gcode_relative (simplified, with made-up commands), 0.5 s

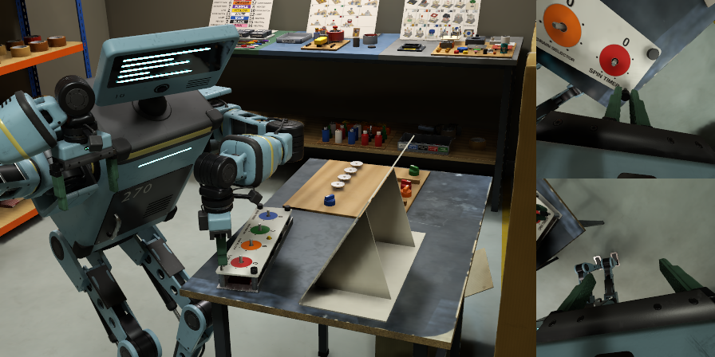R 337 -317 264, 0 -1 -100, 0 -100 1, 109. L 487 -100 75, 0 0 -100, 75 -66 0, 15. Base. Camera 1451 -956 776, -64 67 -37, 74 68 -4

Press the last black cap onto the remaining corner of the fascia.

T2 G91 G1 X0.0 Y-0.3 Z-11.0 A0.0 B0.0 C0.0 S0.0
